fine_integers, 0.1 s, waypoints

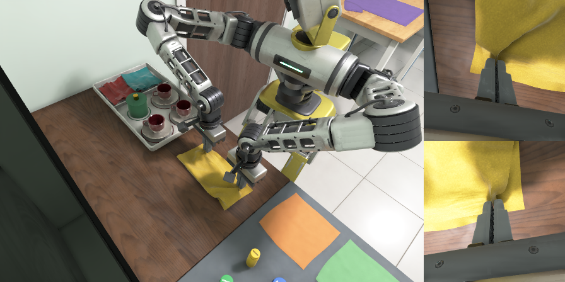R 343 -114 26, 0 1 -100, -24 -97 0, 2. L 384 53 26, 0 0 -100, -23 -97 0, 2. Base. Camera 813 236 750, -53 -38 -76, -63 78 5
34308,-11398,2564,-31146,3731,47,210,38379,5254,2641,31185,-3692,4,160,0,0,0

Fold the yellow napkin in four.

33815,-11401,2291,-31150,3730,55,431,37804,5539,2358,31266,-3672,-45,400,31,1,0
